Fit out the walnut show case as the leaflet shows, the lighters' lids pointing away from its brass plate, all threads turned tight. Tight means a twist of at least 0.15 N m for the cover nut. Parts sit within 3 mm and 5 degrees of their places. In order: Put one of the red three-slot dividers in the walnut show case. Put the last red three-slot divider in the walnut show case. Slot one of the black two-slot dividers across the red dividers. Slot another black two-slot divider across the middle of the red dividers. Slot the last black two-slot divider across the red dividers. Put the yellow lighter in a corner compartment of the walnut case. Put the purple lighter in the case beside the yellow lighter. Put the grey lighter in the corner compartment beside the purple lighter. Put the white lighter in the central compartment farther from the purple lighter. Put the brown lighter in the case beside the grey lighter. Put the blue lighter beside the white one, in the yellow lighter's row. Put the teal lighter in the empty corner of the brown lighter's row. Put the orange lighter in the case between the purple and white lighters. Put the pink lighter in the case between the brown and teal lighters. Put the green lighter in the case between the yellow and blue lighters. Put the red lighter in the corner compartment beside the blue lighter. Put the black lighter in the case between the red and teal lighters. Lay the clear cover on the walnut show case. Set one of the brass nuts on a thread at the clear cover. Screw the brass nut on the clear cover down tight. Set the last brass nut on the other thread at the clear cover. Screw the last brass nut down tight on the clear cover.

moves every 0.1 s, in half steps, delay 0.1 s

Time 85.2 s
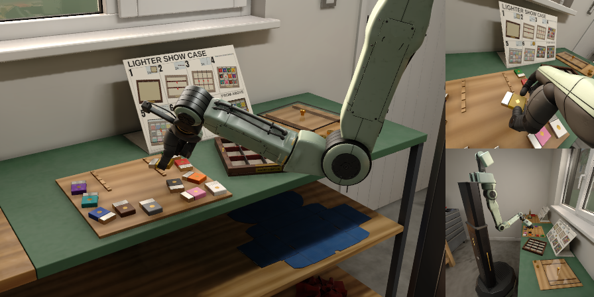C523 R471636547463592510528500596018t523530630i523580631m508554576r486551568e567608490

R596492586497542490500
R597492588497544490500
R595494590497544490500
R595498590497542490500
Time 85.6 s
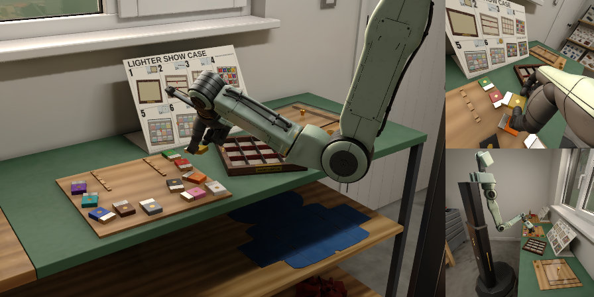C523 R495635569474595517559501581018t523530630i523580631m508554576r486551568e568608493

R597500589497542492500
R597500588497544492500
R597500589495544493500
R597504589493542493500
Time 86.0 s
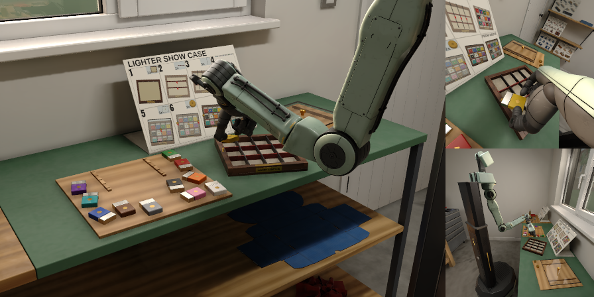C523 R513635585483597520579501561018t523530630i523580631m508554576r486551568e565606501

R597506589493542493500
R597508590495542493500
R597508589495542494500
R588514580496538496500
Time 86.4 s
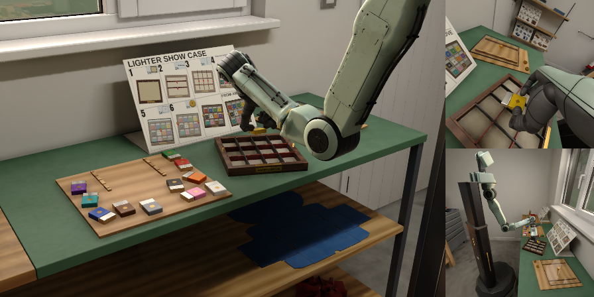C523 R535637605493598518594501534018t523530630i523580631m508554576r486551568e562603514

R574520568496532496500
R547526545498522496500
R522526520500510498500
R507518505
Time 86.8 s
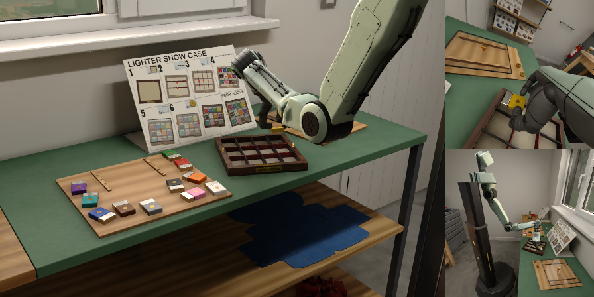C523 R546643615497599516598500518018t523530630i523580631m508554576r486551568e562600523

R502506500
hold
hold
R500514498502500502500t500519491
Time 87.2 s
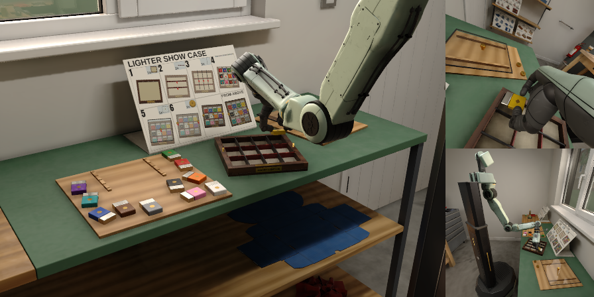C523 R546643615497599516598500518018t523530630i523580631m508554576r486551568e562600523

R500528496
R500528496
R500522500500500502500
R500516500
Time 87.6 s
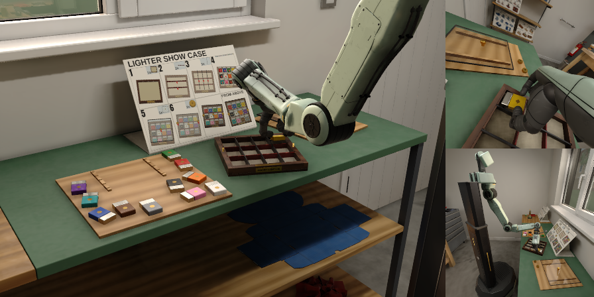C523 R546649615496598517598501518018t522530629i523581631m508554576r486551568e563600521

R500510500t500514494i503486493
Rt500505498i501495498
R500502500t500499500i500501500
hold
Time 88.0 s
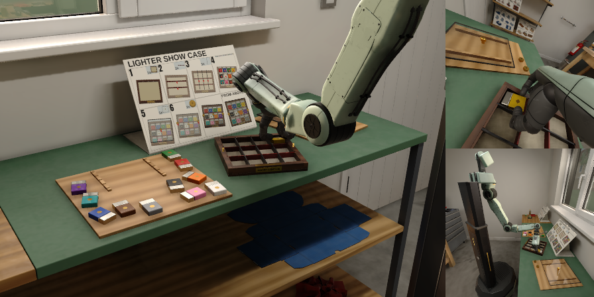C523 R546651615495598517598501518019t522530629i523581631m508554576r486551568e563601521

Rt500498500
Rt500498500i499503500m500499502r500499502
Rt500497499i499505499m500499507r500498506
Rt500499499r500499506
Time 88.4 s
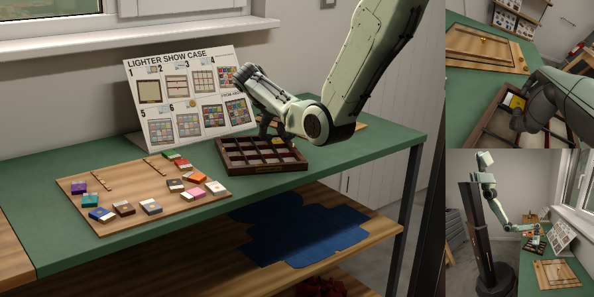C523 R546651615495598517598501518022t522527629i522584631m508553578r486550570e563601521

R498496498i500502499m500500507r500499507
R496470496500498500500m500500507r500499506
R485444492498490498500m500500506r500499505
R447444474494464497500t500499500m500500504
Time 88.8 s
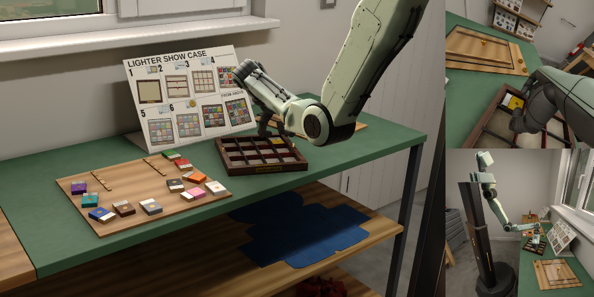C523 R544644614495598517598501521023t522527628i522586630m508552588r486549578e562601521

R408458454489440495500r500500502
R389474442487426493500m500500501
R382484441487422491500
R382492441489422489500
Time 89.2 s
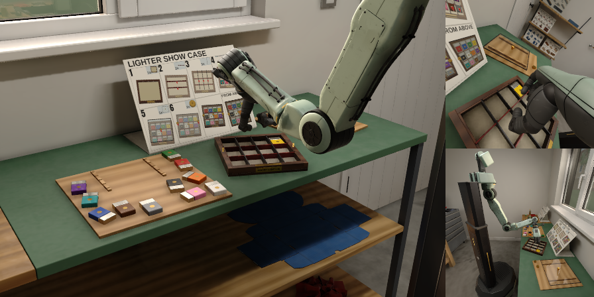C523 R522637602495600505574500567024t522526628i522586630m508552589r486549580e560602513

R380494439491422489500
R380496437493420489500
R380496437493420489500
R378498438495420489500
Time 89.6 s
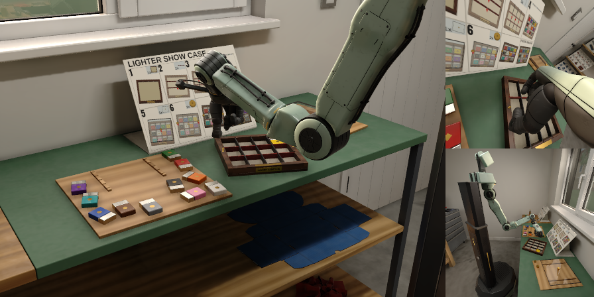C523 R496636588505600499524500597024t522526628i522586630m508552590r486549580e556603508

R378498438498422486500
R378500436500422486500
R378502434503420488500
R380502433505420489500
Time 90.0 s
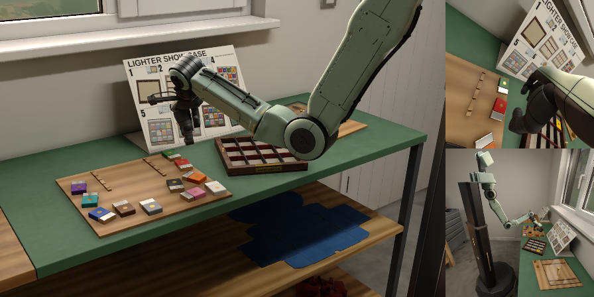C523 R470636575516599505465501594024t522526628i522586630m508552590r486549580e548601505

R382504433507420491500
R382506433507420491500
R384508433509422493500
R384508433511422495500
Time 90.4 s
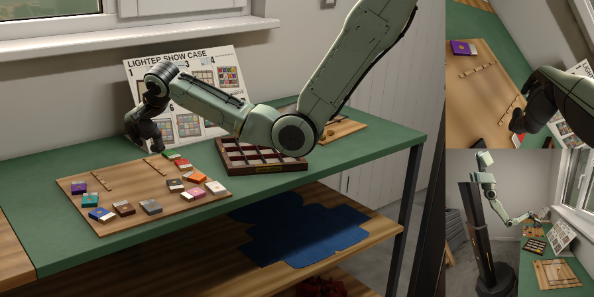C523 R444637561517596522418501558024t522526628i522586630m508552590r486549580e540598503

R386510433512420497500
R388510434512422501500
R392514438512424503500
R403524445510432503500
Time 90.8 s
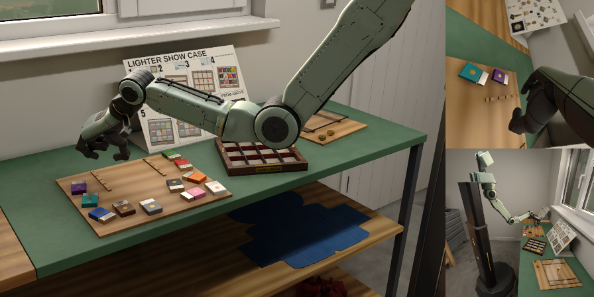C523 R419639547502592538400501503024t522526628i522586630m508552590r486549580e530592503

R418532455509442505500
R450538471505464506500
R481538490500486504500
R498526498
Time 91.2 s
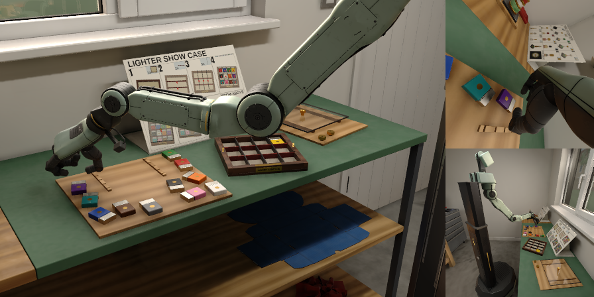C523 R407647541490590541403501475024t522526628i522586630m508552590r486549580e523587504

hold
hold
hold
R505508487
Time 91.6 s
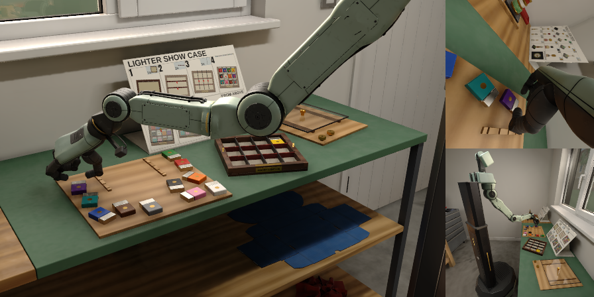C523 R407648541489591541403500475024t522526628i522586630m508552590r486549580e523587504

R507516475
R507518473500498500500
R506516481
R503516490
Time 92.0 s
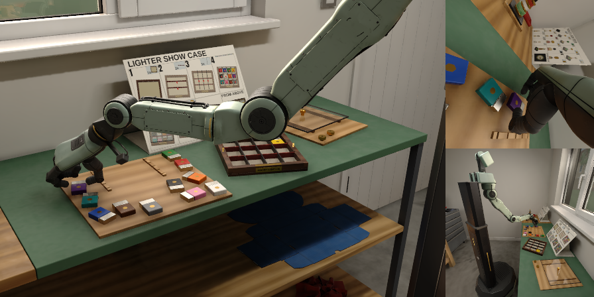C523 R409651536489591541403500474024t522526628i522586630m508552590r486549580e525589502

R502516498
R500512500
R500508500
hold
